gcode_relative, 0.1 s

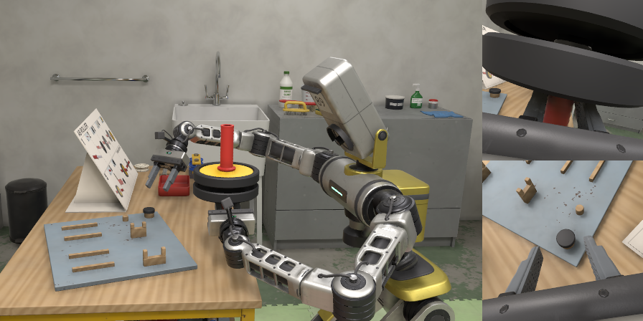R 571 -317 102, 48 55 -69, 75 -66 -1, 56. L 423 1 152, -7 -96 26, -100 7 0, 33. Base. Camera 711 1316 618, -23 -94 -26, -97 23 2

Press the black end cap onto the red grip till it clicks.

T1 G91 G1 X4.1 Y4.5 Z-7.7 A0.0 B-0.3 C-0.3 S56.2
T2 G91 G1 X0.0 Y0.0 Z0.0 A0.0 B0.0 C0.0 S1.3
